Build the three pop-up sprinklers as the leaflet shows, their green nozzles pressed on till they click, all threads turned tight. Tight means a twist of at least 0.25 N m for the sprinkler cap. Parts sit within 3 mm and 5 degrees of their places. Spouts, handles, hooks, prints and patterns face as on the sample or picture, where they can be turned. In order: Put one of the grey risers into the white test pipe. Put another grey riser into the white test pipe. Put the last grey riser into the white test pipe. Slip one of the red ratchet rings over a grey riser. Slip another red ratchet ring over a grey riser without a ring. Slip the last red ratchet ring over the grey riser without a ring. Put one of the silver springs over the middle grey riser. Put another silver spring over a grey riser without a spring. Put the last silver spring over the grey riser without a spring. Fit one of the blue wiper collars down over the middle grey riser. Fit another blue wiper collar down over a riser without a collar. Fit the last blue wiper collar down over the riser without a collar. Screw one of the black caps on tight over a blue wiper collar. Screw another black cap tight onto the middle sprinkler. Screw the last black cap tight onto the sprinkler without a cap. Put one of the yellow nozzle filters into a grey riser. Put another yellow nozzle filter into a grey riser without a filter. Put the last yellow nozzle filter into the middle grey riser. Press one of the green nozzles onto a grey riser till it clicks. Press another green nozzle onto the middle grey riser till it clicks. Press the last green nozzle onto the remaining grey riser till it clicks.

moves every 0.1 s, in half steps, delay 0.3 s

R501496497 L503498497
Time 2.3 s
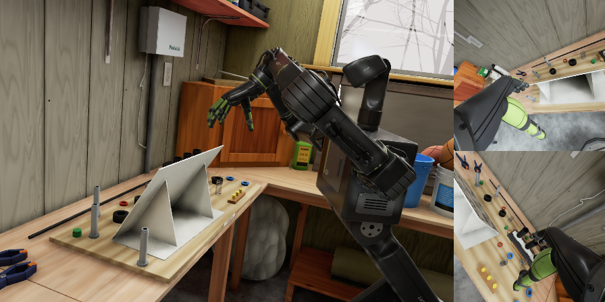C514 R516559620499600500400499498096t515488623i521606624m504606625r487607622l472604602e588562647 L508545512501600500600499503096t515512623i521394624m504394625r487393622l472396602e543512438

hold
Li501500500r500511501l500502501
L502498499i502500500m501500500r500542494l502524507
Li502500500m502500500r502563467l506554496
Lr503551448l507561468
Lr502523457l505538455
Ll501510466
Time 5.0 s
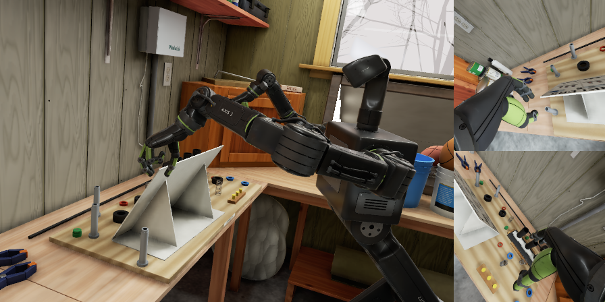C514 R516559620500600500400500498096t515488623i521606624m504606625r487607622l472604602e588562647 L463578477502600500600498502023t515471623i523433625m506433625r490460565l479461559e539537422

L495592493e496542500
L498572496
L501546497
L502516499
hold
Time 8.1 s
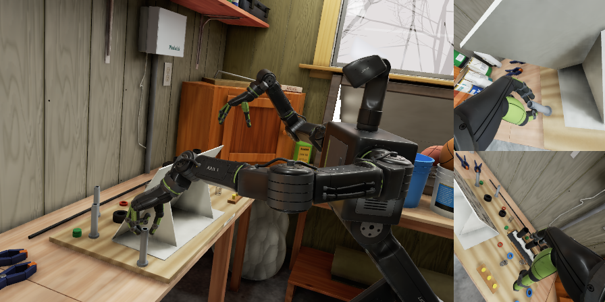C514 R516559620500600500400500498096t515488623i521606624m504606625r487607622l472604602e588562647 L458616474501600500600499503016t515469625i523437625m507438626r490460566l479461560e537556420

Lt501489497i499503499m499505498r500500497l501500497
Lt501492498i500503499m500504498
Lt500494498r500500497l501499497
Lr500500497l501500497
Lr500500497
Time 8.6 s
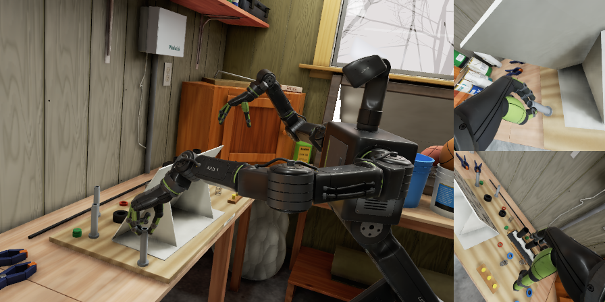C514 R516559620500600500400500498096t515488623i521606624m504606625r487607622l472604602e588562647 L458616474501600500600499503013t515467624i523438625m506439626r490460564l479461558e537556420

Lt500493498r500500497l500500498
hold
L503494497
L505472491r500499498l500499498
L506446484
L512424471
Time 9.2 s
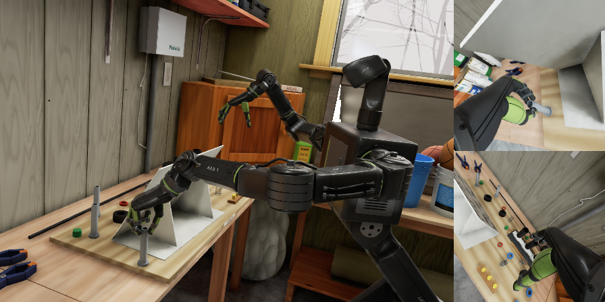C514 R516559620500600500400500498096t515488623i521606624m504606625r487607622l472604602e588562647 L458616474501600500600499503013t515467624i524439625m506439625r490460560l479460554e537556420

L515410459r499499499l500499499e520456472
L519404453e524454470
L519402453e527458471
L519406453e528464473
L518404451e525462478
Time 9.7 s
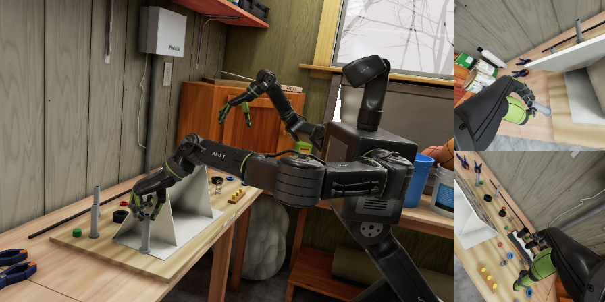C514 R516559620500600500400500498096t515488623i521606624m504606625r487607622l472604602e588562647 L460601468500600500600500503013t515467624i524439625m506439625r490459558l479459552e540549415

L519406448
L519406448
L520408450
L520406450
L519406448
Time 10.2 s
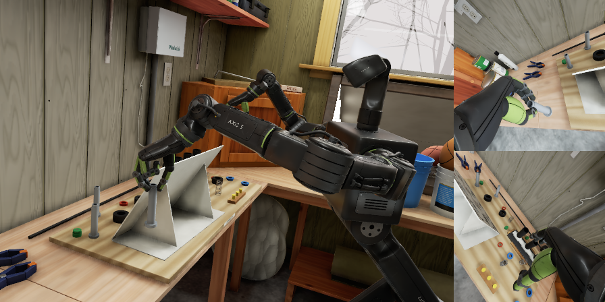C514 R516559620500600500400500498096t515488623i521606624m504606625r487607622l472604602e588562647 L464575455500600500600500503013t515467624i524439625m506439625r490459557l478459552e548539408

L519412448e518466497
L517428454e516470497
L515448463
L510472478
L505490491
